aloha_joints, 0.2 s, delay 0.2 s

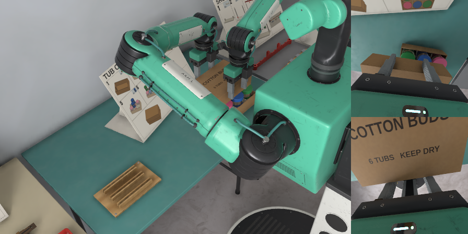R joints 114 30 -104 132 -76 75 -82, 369 -73 174, -1 0 -100, 1 -100 0, 64. L joints 112 7 -108 94 -69 74 81, 524 -69 174, -1 0 -100, 1 -100 0, 64. Torso joints 577. Base. Camera -246 776 1028, 55 -48 -68, -71 -71 -7
[1.951, 0.122, -1.893, 1.643, -1.197, 1.294, 1.416, 0.59, 1.984, 0.515, -1.823, 2.312, -1.324, 1.301, -1.437, 0.59, 0.577, 0.000, 0.000, 0.000]

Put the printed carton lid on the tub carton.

[1.887, -0.024, -1.899, 1.505, -1.213, 1.273, 1.423, 0.58, 1.946, 0.694, -1.902, 2.378, -1.428, 1.310, -1.530, 0.58, 0.578, 0.000, 0.000, 0.000]
